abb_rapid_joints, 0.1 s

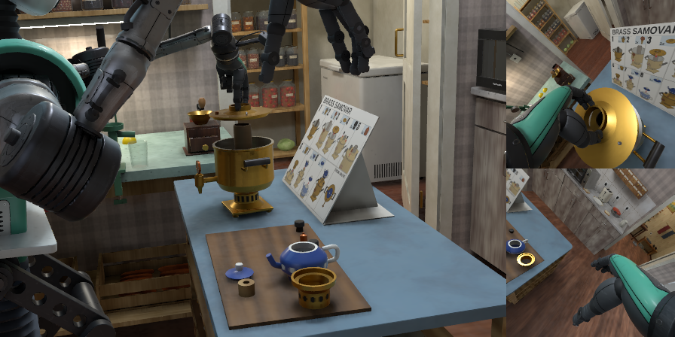R joints 0 82 57 106 89 -104 10, 367 -470 467, 1 0 -100, 100 1 1, 96, tips 15 -12 123, 21 106 124, 4 106 125, -13 107 122, -28 104 102. L joints 92 47 -72 82 47 -102 82, 611 340 298, 0 0 -100, -54 -84 0, 50, tips 15 -14 124, 24 -79 125, 6 -80 125, -10 -43 56, -22 -41 51. Torso joints 263. Base. Camera -4 -1128 546, 39 88 -26, 91 -41 -5
T_ROB_R: MoveAbsJ [-0.3,82.3,56.8,106.4,88.6,-103.9,10.0], vmax, fine, tool0;
T_ROB_R: g_MoveTo 96.0;
T_ROB_R: Set_thumb [14.9,-12.0,123.1];
T_ROB_R: Set_index [21.1,105.6,124.2];
T_ROB_R: Set_middle [3.9,106.3,125.3];
T_ROB_R: Set_ring [-12.6,106.7,121.6];
T_ROB_R: Set_little [-28.2,104.4,102.2];
T_ROB_L: MoveAbsJ [91.6,46.8,-71.7,81.9,46.9,-102.1,82.0], vmax, fine, tool0;
T_ROB_L: g_MoveTo 50.3;
T_ROB_L: Set_thumb [15.2,-13.8,124.3];
T_ROB_L: Set_index [23.8,-78.8,125.3];
T_ROB_L: Set_middle [6.2,-79.6,125.2];
T_ROB_L: Set_ring [-10.1,-42.5,55.8];
T_ROB_L: Set_little [-21.9,-41.4,51.1];
Set_torso [263.2];
Set_base [0.0,0.0,0.0];

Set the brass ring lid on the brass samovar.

T_ROB_R: MoveAbsJ [-0.2,82.2,56.9,106.4,88.6,-104.0,10.0], vmax, fine, tool0;
T_ROB_L: MoveAbsJ [91.4,46.2,-71.9,81.0,46.3,-102.8,83.4], vmax, fine, tool0;
T_ROB_L: g_MoveTo 35.4;
T_ROB_L: Set_thumb [17.0,-35.8,120.2];
T_ROB_L: Set_index [22.6,-66.5,123.4];
T_ROB_L: Set_middle [6.1,-69.2,123.0];
T_ROB_L: Set_ring [-10.6,-42.1,56.2];
T_ROB_L: Set_little [-21.2,-40.5,51.7];
Set_base [0.0,-0.2,0.0];
